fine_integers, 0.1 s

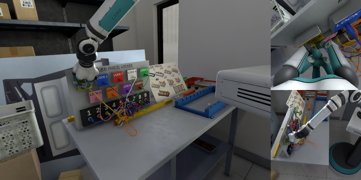R 578 579 241, 63 19 -75, -67 -36 -65, 26, tips 0 16 120, 12 4 144, -15 -21 74, 13 -15 96, -11 4 144. Base. Camera -130 504 386, 94 -23 -27, -26 -96 -7
57793,57904,24102,-21382,13453,-6277,2553,0,1645,12047,1155,431,14433,-1517,-2139,7381,1260,-1503,9618,-1136,399,14409,0,0,0

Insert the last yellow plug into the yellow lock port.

58161,58050,24392,-21358,13436,-6277,3219,0,2783,10110,-519,124,13552,-1329,-1903,8908,1201,-1680,9321,441,126,13575,6,6,2
